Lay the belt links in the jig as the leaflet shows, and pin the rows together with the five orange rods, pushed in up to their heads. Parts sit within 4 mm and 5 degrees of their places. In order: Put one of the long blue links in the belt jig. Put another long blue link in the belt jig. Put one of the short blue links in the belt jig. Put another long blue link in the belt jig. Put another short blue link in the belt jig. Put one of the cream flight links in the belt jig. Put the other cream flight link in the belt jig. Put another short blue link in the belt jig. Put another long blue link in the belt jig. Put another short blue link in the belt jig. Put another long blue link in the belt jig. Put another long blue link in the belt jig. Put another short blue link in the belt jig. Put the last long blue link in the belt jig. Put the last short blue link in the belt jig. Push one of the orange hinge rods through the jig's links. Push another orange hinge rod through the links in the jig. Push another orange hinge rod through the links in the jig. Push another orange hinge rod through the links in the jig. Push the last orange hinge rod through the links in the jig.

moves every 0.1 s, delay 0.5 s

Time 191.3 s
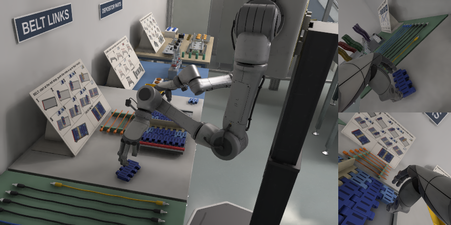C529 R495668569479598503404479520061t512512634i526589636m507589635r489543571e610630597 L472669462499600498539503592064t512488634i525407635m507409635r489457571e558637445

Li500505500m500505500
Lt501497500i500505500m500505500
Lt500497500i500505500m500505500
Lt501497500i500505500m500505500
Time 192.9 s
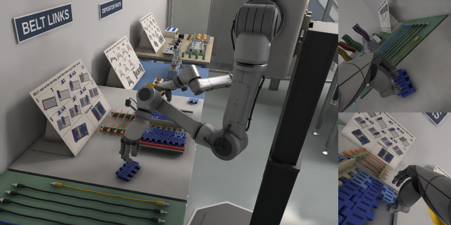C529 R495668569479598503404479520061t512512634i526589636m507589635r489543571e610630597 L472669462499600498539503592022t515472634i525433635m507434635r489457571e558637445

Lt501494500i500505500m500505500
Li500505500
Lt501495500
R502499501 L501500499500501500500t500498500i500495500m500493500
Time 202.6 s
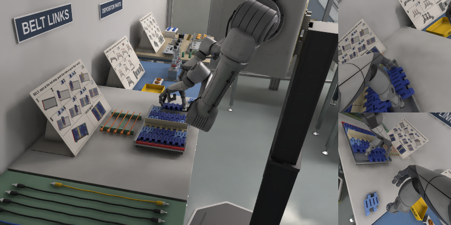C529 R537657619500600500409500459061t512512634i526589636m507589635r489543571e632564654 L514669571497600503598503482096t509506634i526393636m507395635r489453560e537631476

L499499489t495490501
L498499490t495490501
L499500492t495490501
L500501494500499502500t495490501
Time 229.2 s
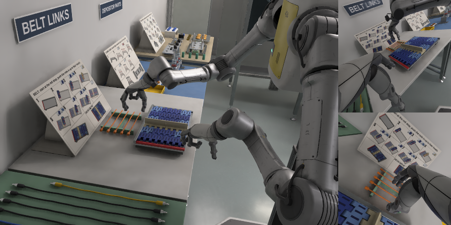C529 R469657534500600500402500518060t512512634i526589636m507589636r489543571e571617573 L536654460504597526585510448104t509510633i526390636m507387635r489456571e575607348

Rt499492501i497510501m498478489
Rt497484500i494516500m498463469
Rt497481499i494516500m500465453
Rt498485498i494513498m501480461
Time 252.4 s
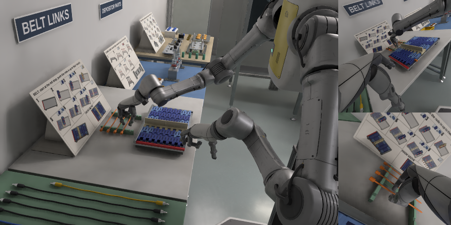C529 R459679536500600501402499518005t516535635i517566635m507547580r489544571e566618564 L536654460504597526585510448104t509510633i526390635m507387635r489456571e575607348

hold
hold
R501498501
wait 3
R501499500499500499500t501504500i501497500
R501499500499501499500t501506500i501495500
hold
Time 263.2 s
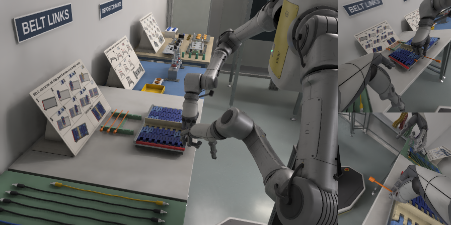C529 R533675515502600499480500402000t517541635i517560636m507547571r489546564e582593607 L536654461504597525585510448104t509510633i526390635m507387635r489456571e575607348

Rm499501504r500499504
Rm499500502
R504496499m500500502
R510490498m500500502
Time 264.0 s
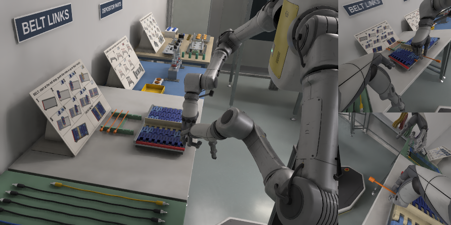C529 R534675515502600499480500402006t516535634i517566636m507548577r489544571e582593607 L536654461505597526585510448104t509510633i526390635m507387635r489456571e575607348

R541498500500499501500
R534501499
R523506499
R511512500
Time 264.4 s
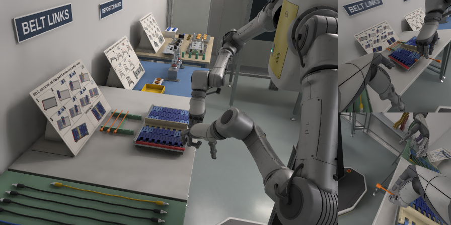C529 R545671515501600500480501402006t516535634i517566636m507548580r489544571e591594610 L536654461505597526585510448104t509510633i526390635m507387635r489456571e575607348

R498512501
R487506502
R478501503
R474499504
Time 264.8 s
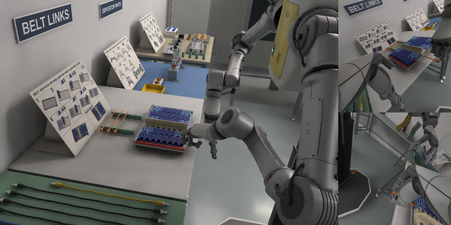C529 R558671514500600500481500402006t516535634i517566636m507547580r489544571e601595611 L536654461504597526585510448104t509510633i526390636m507387635r489456571e574607348

R473499505500500501500
R473499505
R473499505
R474499504
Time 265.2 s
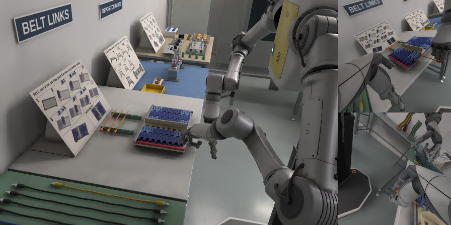C529 R554675515500600500481500402006t516535634i517566636m507547580r489544571e599596610 L536654461504597525585510448104t509510633i526390636m507387635r489456571e574607348

R478499504
R485499503
R492499501
hold
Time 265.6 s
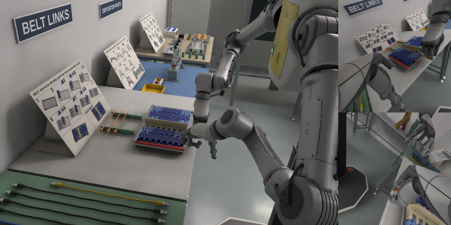C529 R542675518500600500481500402006t516535634i517566636m507547580r489544571e590593610 L536654461504597525585510448104t509510633i526390635m507387635r489456571e574607348

hold
R501499500
hold
R502495500
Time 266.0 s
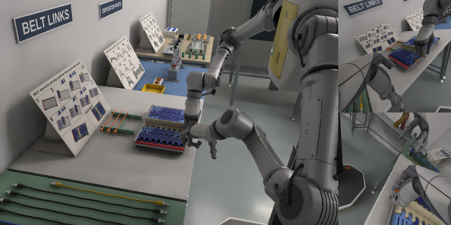C529 R535675519500600500481500402006t516535634i517566636m507547580r489544571e584591610 L536654461504597525585510448104t509510633i526390635m507387635r489456571e575607348

R506487499
R504482498
R498480496
R487484491500501500500
R476492484500504500500
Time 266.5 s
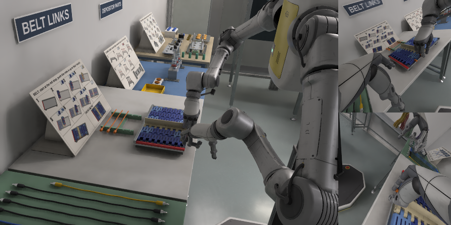C529 R535674519500600500481500402006t516535634i517566636m507547580r489544571e584591610 L536654461504597526585510448104t509510633i526390635m507387635r489456571e575607348

R470498481500508499500
R469500482500513500500
R467499488500518501500
R464500496500523501500
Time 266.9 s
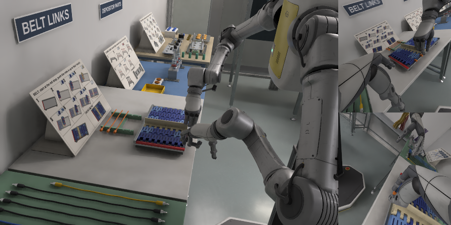C529 R535668518499600500481500402006t516535634i517566636m507547580r489544571e584589611 L536654461504597525585510448104t509510633i526390635m507387635r489456571e575607348

R459500503500526501500
R455501508500529501500
R454501513500530501500
R455501516501530501500
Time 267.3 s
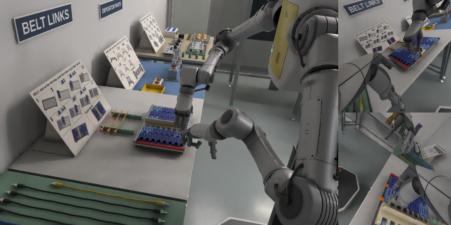C529 R523666512501600500470500405006t516535634i517566636m507547580r489544571e578594605 L536654460505597525585510448104t509510633i526390635m507387635r489456571e574607348

R455500518501530501500
R457501520501530502500
R457501522501531502500
R457501522501531501500
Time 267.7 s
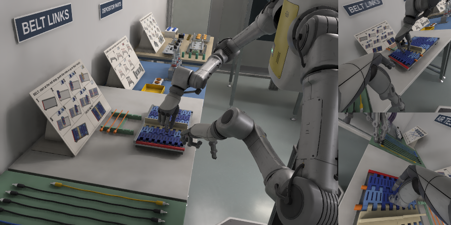C529 R506667512501600500438501421006t516535634i517566636m507547580r489544571e578604596 L536654461504597525585510448104t509510633i526390635m507387635r489456571e575607348

R456500522501531501500
R456500522502530502500e477505468
R456501522502526502500
R457502522501520501500
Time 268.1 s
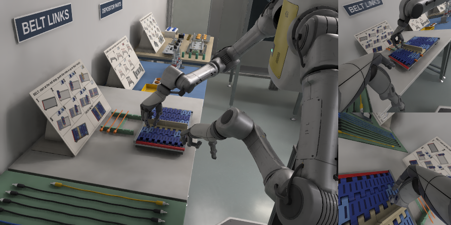C529 R487667519501600500411501455006t516535634i517566636m507547580r489544571e577612586 L536654460504597525585510448104t509510633i526390635m507387635r489456571e575607348

R464505519501513501500
R475508514501507501500
R487507509
hold
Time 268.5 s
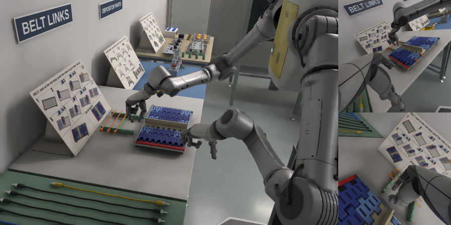C529 R466668530501600499400501502006t516535634i517566636m507547580r489544571e567616570 L536654460504597525585510448104t509510633i526390635m507387635r489456571e575607348

R500500502
hold
R501499501
hold
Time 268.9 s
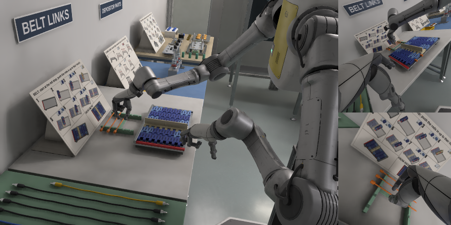C529 R453670536501600499402501518006t516535634i517566636m507547580r489544571e560614564 L536654460504597525585510448104t509510633i526390635m507387635r489456571e575607348

hold
hold
hold
hold
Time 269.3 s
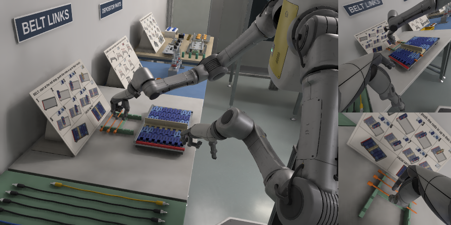C529 R451671537500600500402500518006t516535634i517566636m507547580r489544571e559613564 L536654460505597526585510448104t509510633i526390636m507387635r489456571e575607348

R501499501
hold
hold
R502499501
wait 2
R501504500
R501510500
R502513500500500501500
R502512501
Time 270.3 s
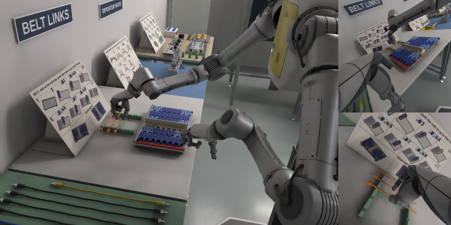C529 R452671537500600500402500518006t516535634i517566636m507547580r489544571e559614564 L536654460504597526585510448104t509510633i526390635m507387635r489456571e575607348

R502510501
R501508500
hold
hold
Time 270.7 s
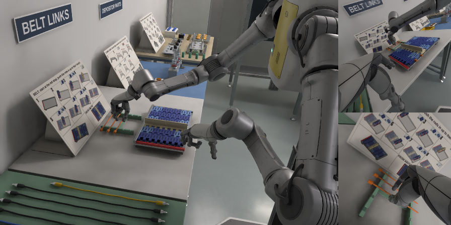C529 R452675537500600500402500518006t516535634i517566636m507547580r489544571e560614563 L536654460505597526585510448104t509510633i526390635m507387635r489456571e575607348

hold
R501499501
hold
hold
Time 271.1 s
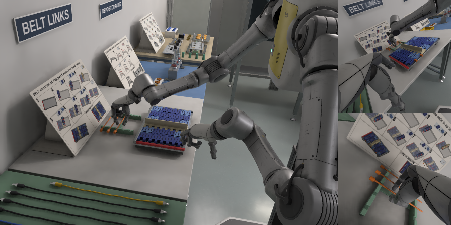C529 R452679537500600500402500518006t516535634i517566636m507547580r489544571e560615561 L536654460504597526585510448104t509510633i526390636m507387635r489456571e575607348

hold
Rt500502500i500495499
R500499501t500504501i500494500
Rt501504500
R501499500t501504500i501495500
Rt501505500i501494500
hold
Rt500501500i500498500
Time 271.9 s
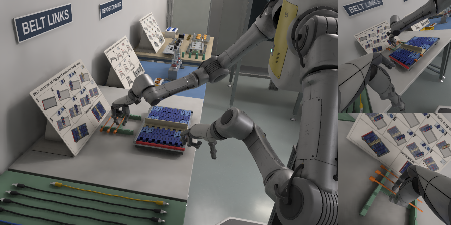C529 R451679537500600500402500518003t516536634i517563636m507547580r489544571e560615561 L536654460504597526585510448104t509510633i526390635m507387635r489456571e575607348

Rt500504498i501494498m500500499r500500499
Rt500505498i501493497m500500497r500500497
Rt500507498i501491497m500500496
Ri501492498r500500497
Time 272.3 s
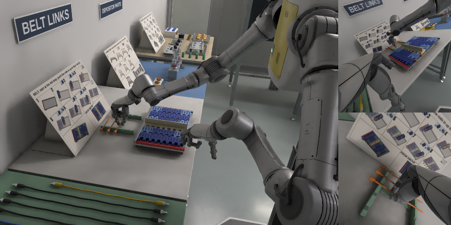C529 R451679537500600500402500518000t517540635i518559636m507547580r489544571e560615561 L536654460504597526585510448104t509510633i526390635m507387635r489456571e575607348

Ri501493498m500500497r500500497
Rm500500497r500500497
Rt500507498m500500497r500501497
hold
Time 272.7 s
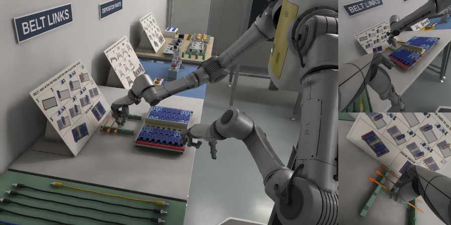C529 R451679537500600500402500518000t517541634i518557636m507547577r489544569e560615561 L536654460505597526585510448104t509510633i526390636m507387635r489456571e575607348

R501498501t500506498m500501498
R501492501
R502485500
R502476500500499500500
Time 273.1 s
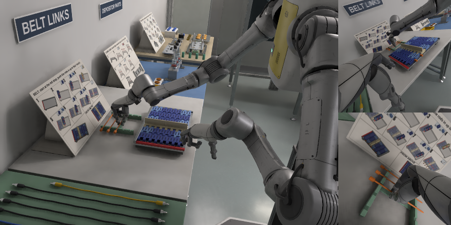C529 R451679537500600500402500518000t517541634i518557636m507547573r489544565e560615561 L536654460505597526585510448104t509510633i526390635m507387635r489456571e575607348

R502469500500498500500e497492514
R507468500500496500500
R515474499500492499500
R529482498499485499500
R540487496499479499500
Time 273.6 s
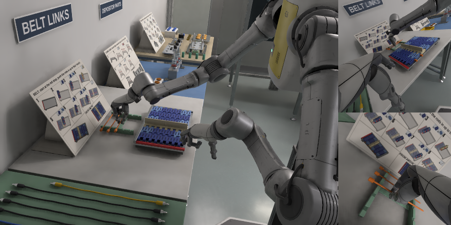C529 R452675537500600500402500518000t517541634i518557636m507548572r489545564e560614563 L536654460505597526585510448104t509510633i526390635m507387635r489456571e575607348

R549493496499474499500
R552497495499471499500
R552499495499470499500e526483543
R551499495498470499500e521477542
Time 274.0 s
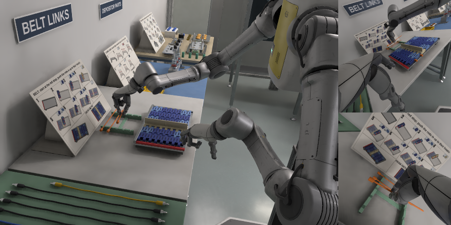C529 R454664537499600500401499512000t517541634i518557636m507548572r489545564e562613569 L536654460505597526585510448104t509510633i526390636m507387635r489456571e575607348

R552500494498470498500
R553499494499470498500
R552499494499470498500
R552499494499470498500
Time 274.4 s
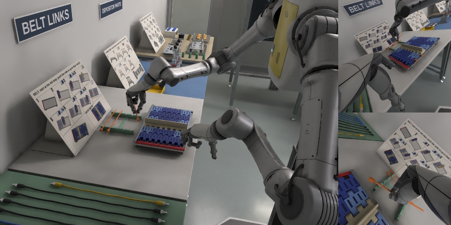C529 R473660535499600500403499477000t517541634i518557636m507548572r489545564e574611585 L536654460505597526585510448104t509510633i526390636m507387635r489456571e575607348

R552499494498471498500
R552499494499471498500
R554499494499472498500
R556498494499475498500
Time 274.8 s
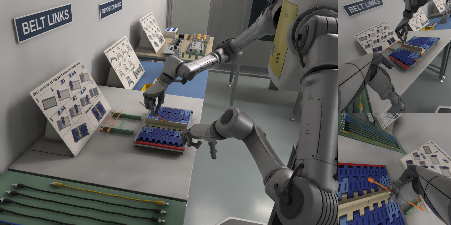C529 R494660532500600500421500438000t517541634i518557636m507548572r489545564e583602601 L536654461505597526585510448104t509510633i526390636m507387635r489456571e575607348

R558498494499482498500
R559499493500490498500
R560499493
R560499493
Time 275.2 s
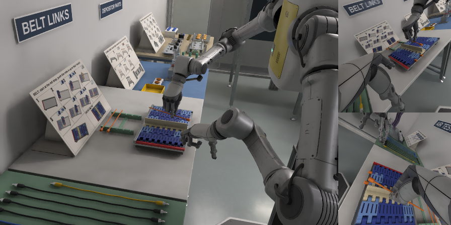C529 R515660529501600500454500411000t517541634i518557636m507548572r489545564e586590611 L536654461505597526585510448104t509510633i526390636m507387635r489456571e575607348

R556502493
R549506493
R536513495t500507498
R523519497t500507498
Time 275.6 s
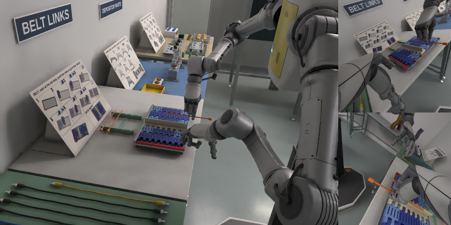C529 R538659526502600500478500402000t517541634i518557636m507548572r489545564e593584616 L536654461505597526585510448104t509510633i526390636m507387635r489456571e575607348

R511526498t500506498
R503529499t500506498
R499524500t500506498
R499516501t500506498
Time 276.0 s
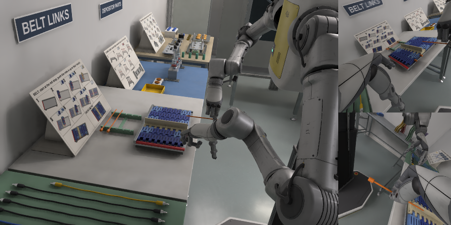C529 R561660523503600500479500402000t517541634i518557636m507548572r489545564e610587618 L536654461504597526585510448104t509510633i526390635m507387635r489456571e574607348

R500507500t500506499
Rt500506499
Rt500507498
Rt500507498
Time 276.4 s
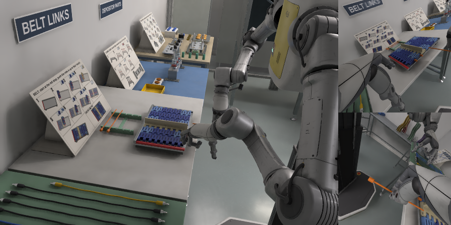C529 R567672522503600500479500402000t517541634i518557636m507548572r489545564e615592614 L536654461505597525585510448104t509510633i526390636m507387635r489456571e574607348

Rt500507498
Rt500506498
Rt500506498
Rt500507498
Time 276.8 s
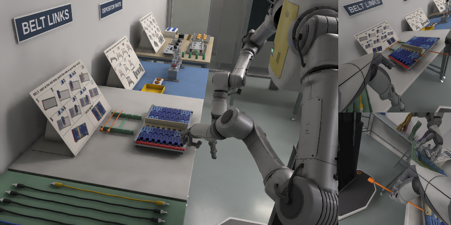C529 R567675523503600500479500402000t517541635i518557636m507548572r489545564e615593614 L536654461504597525585510448104t509510633i526390635m507387635r489456571e574607348

Rt500507498
Rt500507498
R501500499t500506498
Rt500506498
R500500499t500507498
Rt500507498
Rt500507498
Rt500506498
